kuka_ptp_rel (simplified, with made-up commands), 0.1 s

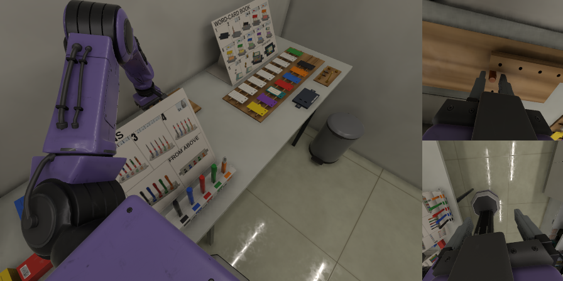R joints 170 40 41 112 -2 -107 80, 380 -188 416, 0 0 -100, 0 -100 0, 94. L joints 124 31 -28 80 25 -47 46, 443 582 50, 0 0 -100, 99 -11 0, 32. Torso joints 766. Base. Head 36 54. Camera 110 43 672, 47 35 -81, 59 -81 0

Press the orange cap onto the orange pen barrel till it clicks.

R: PTP_REL {A1 -0.05, A2 0.00, A3 -0.01, A4 -0.04, A5 -0.03, A6 0.01, A7 -0.04}
L: PTP_REL {A1 -0.42, A2 0.12, A3 0.23, A4 -0.20, A5 -0.01, A6 0.21, A7 -0.06}
